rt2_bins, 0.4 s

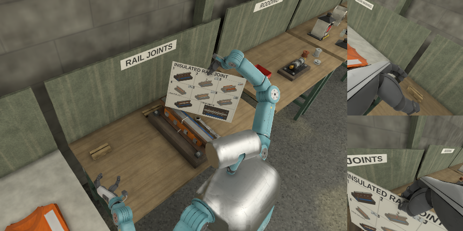R 538 -375 474, 36 31 -88, 50 -86 -10, 0, tips 16 40 124, 23 52 125, 6 51 125. L 549 333 180, 62 -74 -26, -77 -64 0, 72, tips 15 -3 125, 24 -90 125, 6 -90 125. Base. Camera -33 623 1329, 42 -53 -74, -73 -68 8

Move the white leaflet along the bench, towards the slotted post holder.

0 128 128 128 128 128 128 255 128 128 128 128 128 128 128 128 128 128 128 128 128 128 128 64 128 128 128 128 128 128 128 128 128 126 176 139
